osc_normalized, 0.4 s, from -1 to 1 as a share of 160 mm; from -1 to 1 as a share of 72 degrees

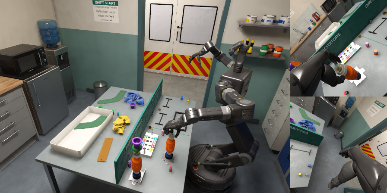R 415 -132 392, 0 0 -100, 100 0 0, 96, tips 15 -12 123, 21 106 124, 4 106 125, -13 107 122, -28 104 102. L 127 693 212, 0 0 -100, -98 -19 0, 41, tips 14 -18 124, 25 -75 125, 6 -75 125, -10 -42 56, -22 -42 51. Base. Camera -301 1506 1009, 54 -67 -50, -77 -64 3

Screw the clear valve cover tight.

[0.003, 0.004, -0.001, 0.000, 0.000, 0.000, -1.00, 0.000, 0.000, 0.000, 0.000, 0.000, 0.000, 0.000, 0.000, 0.000, 0.000, 0.000, 0.000, 0.000, 0.000, 0.000, 0.005, 0.000, -0.007, -0.003, -0.010, -0.602, 0.45, 0.007, -0.005, 0.001, -0.007, 0.002, -0.005, 0.000, 0.000, 0.000, 0.003, -0.009, -0.010, 0.000, 0.000, 0.000, 0.000, 0.000, 0.000]
